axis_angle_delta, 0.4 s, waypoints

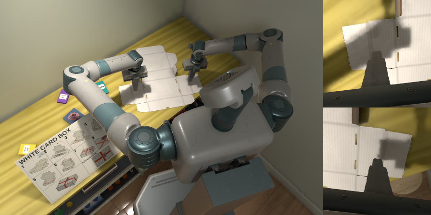R 595 -200 68, 0 3 -100, -9 -100 -3, 0. L 611 129 68, 1 -2 -100, -1 -100 2, 0. Base. Camera -229 350 1367, 45 -22 -86, -30 -95 8

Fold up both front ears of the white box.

right position: -9.5 -2.4 -3.0; rotation: -0.64 0.32 -0.70 2.6
left position: -9.0 3.3 -3.1; rotation: 0.62 0.15 0.77 2.3
base: 0.0 0.0 0.0
